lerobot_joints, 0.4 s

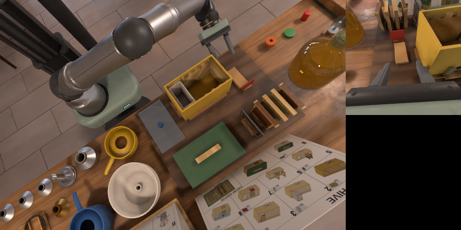R joints -55 56 51 90 88 -96 135, 248 566 77, 82 -5 -57, -6 -100 0, 58. Torso joints 389. Base. Camera 568 255 768, -32 1 -95, 53 83 -16
{"j1.pos": -55.2, "j2.pos": 56.4, "j3.pos": 51.1, "j4.pos": 89.6, "j5.pos": 87.5, "j6.pos": -95.9, "j7.pos": 134.9, "grip.pos": 53, "t1.pos": 389.4, "forward.pos": 0.0, "left.pos": 0.0, "turn_left.pos": 0.0}

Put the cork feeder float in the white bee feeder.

{"j1.pos": -54.8, "j2.pos": 58.2, "j3.pos": 49.5, "j4.pos": 85.4, "j5.pos": 87.6, "j6.pos": -95.9, "j7.pos": 133.7, "grip.pos": 55, "t1.pos": 389.4, "forward.pos": 0.0, "left.pos": 0.1, "turn_left.pos": 0.0}
